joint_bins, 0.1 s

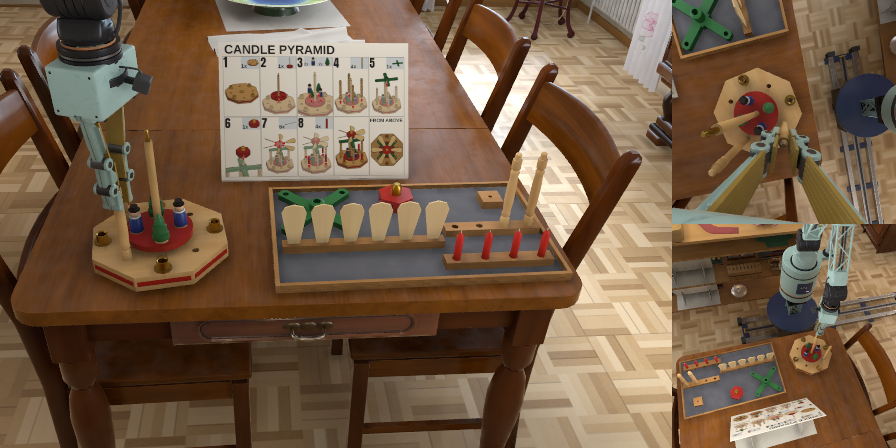R joints 10 24 122 -1 33 -78, 628 -109 932, 1 -1 -100, -93 35 -1, 17. Torso joints 33. Base. Camera -358 -345 1544, 82 -11 -57, -11 -99 4

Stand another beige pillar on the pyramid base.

128 128 128 128 128 128 47 128 128 128 128
